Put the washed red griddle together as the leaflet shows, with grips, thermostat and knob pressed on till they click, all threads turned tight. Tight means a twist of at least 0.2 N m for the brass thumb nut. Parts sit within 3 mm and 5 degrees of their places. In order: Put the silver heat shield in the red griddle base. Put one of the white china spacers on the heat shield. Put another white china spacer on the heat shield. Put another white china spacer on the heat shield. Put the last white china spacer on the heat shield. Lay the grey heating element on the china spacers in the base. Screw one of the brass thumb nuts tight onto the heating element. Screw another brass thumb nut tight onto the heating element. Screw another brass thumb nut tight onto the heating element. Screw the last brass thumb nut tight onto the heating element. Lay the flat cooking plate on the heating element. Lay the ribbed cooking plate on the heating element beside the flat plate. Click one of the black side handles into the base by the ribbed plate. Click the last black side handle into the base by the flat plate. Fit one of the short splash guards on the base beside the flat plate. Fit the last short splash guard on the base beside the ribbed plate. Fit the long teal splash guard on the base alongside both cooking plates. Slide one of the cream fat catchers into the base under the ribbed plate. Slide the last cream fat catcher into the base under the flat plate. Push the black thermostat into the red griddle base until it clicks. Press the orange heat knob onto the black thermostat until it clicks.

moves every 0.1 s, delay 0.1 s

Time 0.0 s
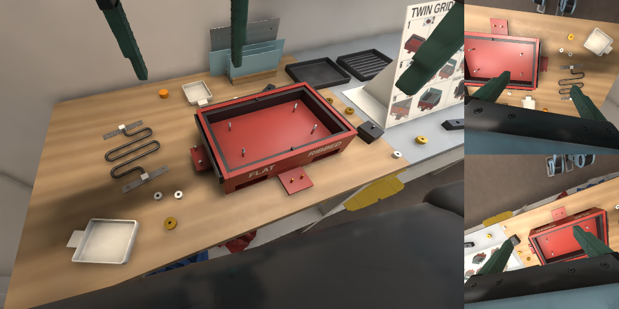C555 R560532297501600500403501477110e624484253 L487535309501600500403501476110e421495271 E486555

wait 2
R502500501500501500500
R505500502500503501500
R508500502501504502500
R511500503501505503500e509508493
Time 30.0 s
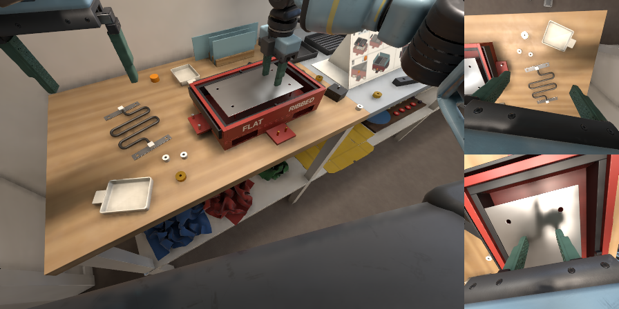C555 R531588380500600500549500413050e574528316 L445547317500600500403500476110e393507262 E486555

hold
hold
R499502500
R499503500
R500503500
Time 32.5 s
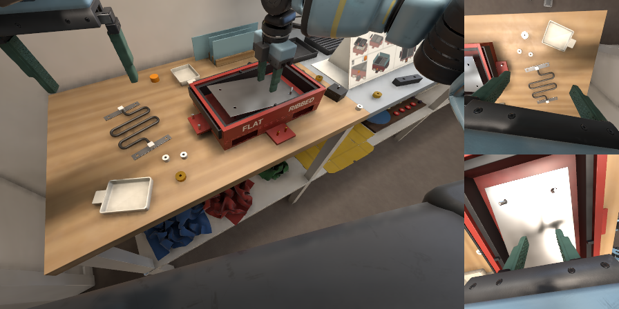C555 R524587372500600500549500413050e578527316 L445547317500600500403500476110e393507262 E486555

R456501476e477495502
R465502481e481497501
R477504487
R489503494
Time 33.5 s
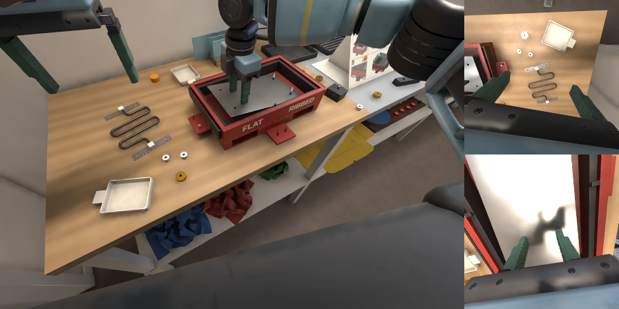C555 R506589362500600500549500413050e567526316 L445547317500600500403500476110e393507262 E486555

R500503500
R500503500
R500503499
R500503498
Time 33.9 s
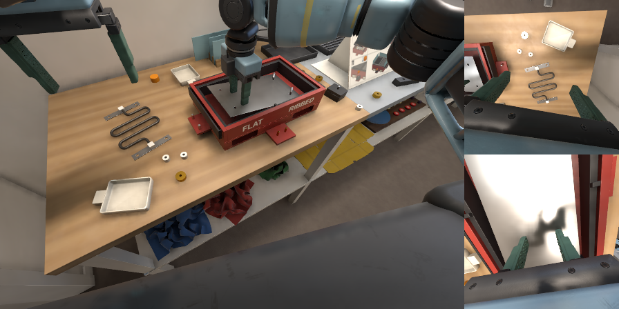C555 R506589362500600500549500413050e568526316 L445547317500600500403500476110e393507262 E486555

R500503496500499500500
R500503496
R499503496
R499503496
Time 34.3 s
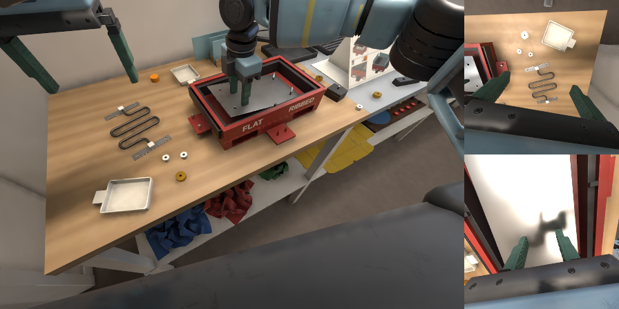C555 R506589361500600500550500413050e568526316 L445547317500600500403500476110e393507262 E486555

hold
hold
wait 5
R499503498
R499503497500499500500
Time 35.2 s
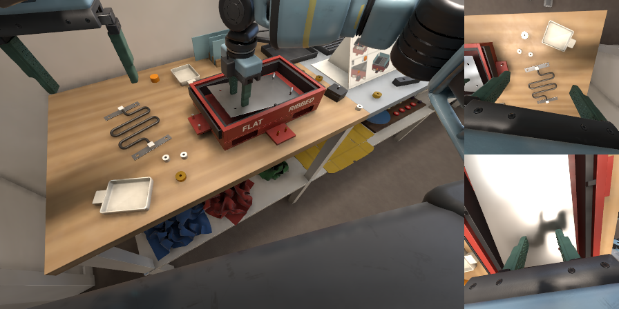C555 R506589360500600500550500413050e569526316 L445547317500600500403500476110e393507262 E486555

R500502497
R500500498
R500501498
R500502497
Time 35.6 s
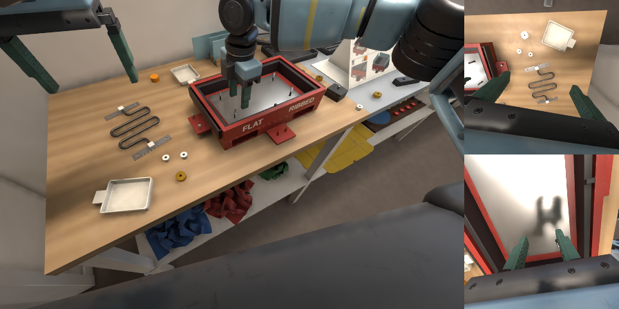C555 R506590358500600500550500414050e569526316 L445547317500600500403500476110e393507262 E486555

hold
R500501499
hold
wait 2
R500485500 L488506499
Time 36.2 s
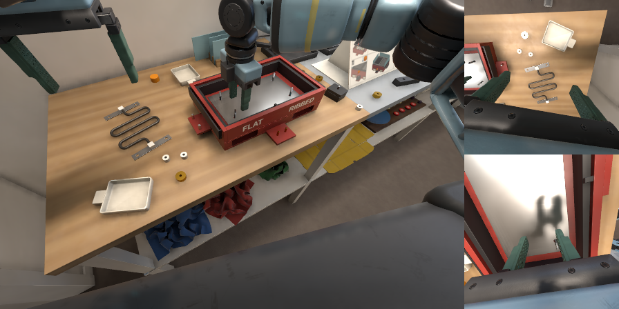C555 R505591358500600500550500414050e570526316 L445547317500600500403500476110e393507262 E486555

R498470498500499500482 L474513497
R488466490 L462519496
R477471481 L457522495
R468480474500501499500e480484496 L457522495
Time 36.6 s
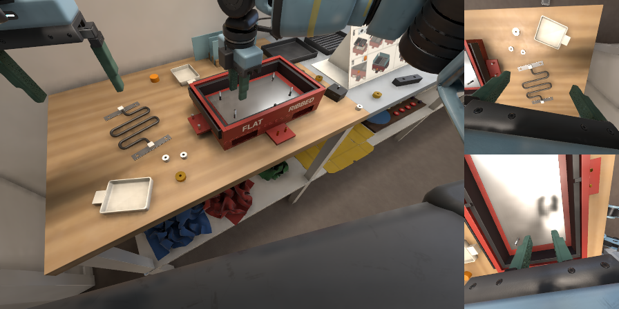C555 R503581356500600500551501414032e569522315 L435552316500600500403500475110e386511258 E486555

R463488469e476487496 L461520496
R462499465e476494497 L470515497
R463508465e475500498 L479511498
R466518466e476505499 L490506499
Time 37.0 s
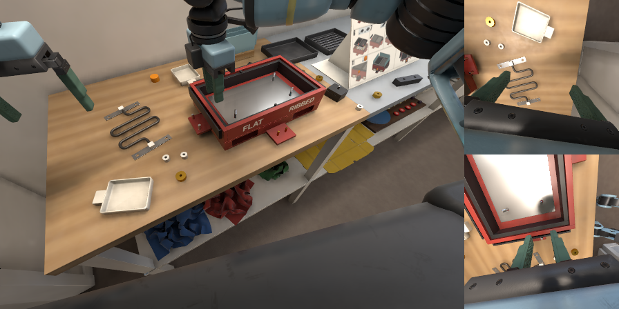C555 R488575343500600501550500414032e559517314 L419560314500600500403500476110e377517250 E486555

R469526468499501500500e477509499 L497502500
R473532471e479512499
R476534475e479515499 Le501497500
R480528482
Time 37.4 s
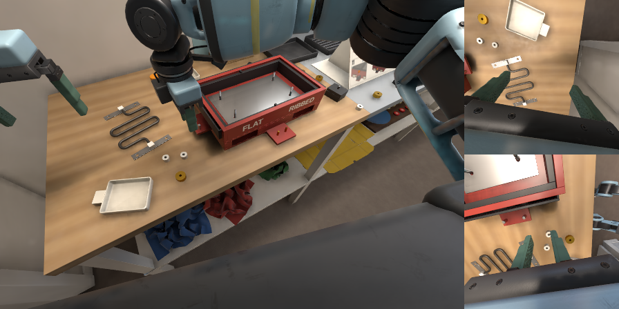C555 R475583330501600500550500413032e548520313 L416562313500600500403500476110e376519249 E486555

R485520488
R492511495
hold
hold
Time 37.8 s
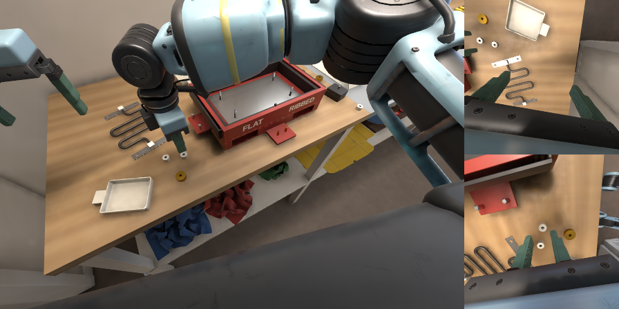C555 R467594322501600500550499413032e542525313 L416561313500600500403500476110e376518249 E486555

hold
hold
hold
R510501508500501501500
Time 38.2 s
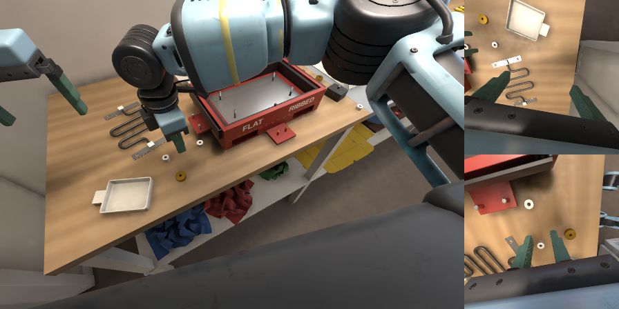C555 R467595323500600500550500413032e542525313 L416561313500600500403500476110e376518249 E486555

R519502516
R521502517
R516502514501501500500
R509501508e507498502
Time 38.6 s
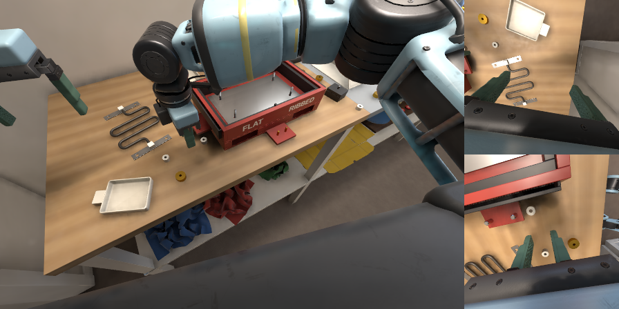C555 R473595328499600500549500413032e548526314 L416561313500600500403500476110e376518249 E486555

Re501497499
hold
L500500500
hold
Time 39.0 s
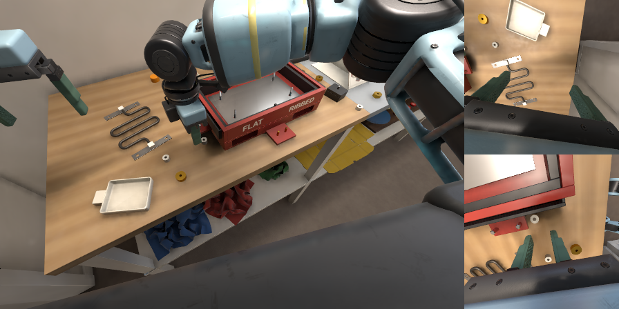C555 R476596330500600501548501412032e550525315 L416562313500600500403500475110e376518249 E486555

hold
R501499500503496498500
R503499501506492496500
R503498500508490494500
R503498499509489493500
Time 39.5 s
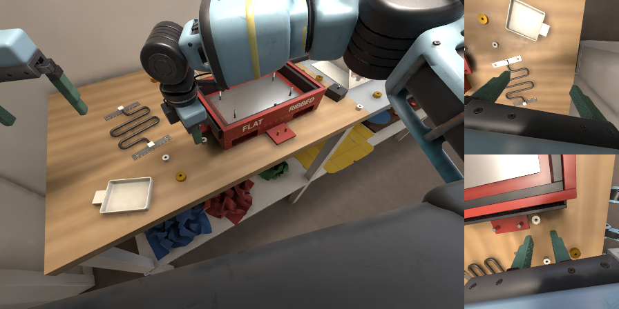C555 R477595330503600507555504416032e549524314 L416561313500600500403500476110e376518249 E486555

R502498499510488492500
R502498499510488492500
R502498499510487492500e489488494
R501498499511487493500
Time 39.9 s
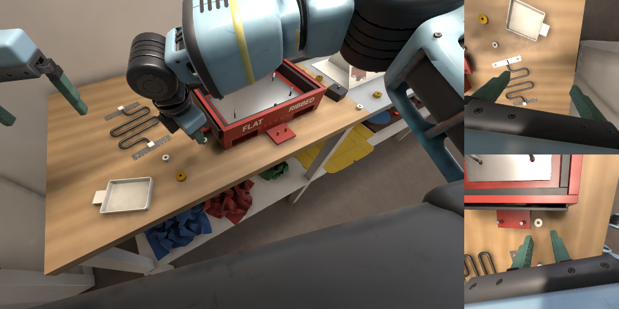C555 R478594329512597523570508429032e545520313 L416561313500600500403500476110e376518249 E486555

R501499499511488493500
R501499500510488493500
R501499502510488492500
R501498502510488492500
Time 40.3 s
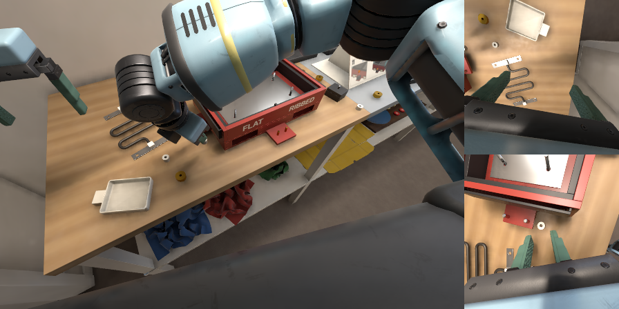C555 R478593329516590541583510445032e541515310 L416561313500600500403500476110e376517249 E486555

R502499503510488493500
R502499504510488493500
R503499506510488492500e493491494
R503499507510488493500
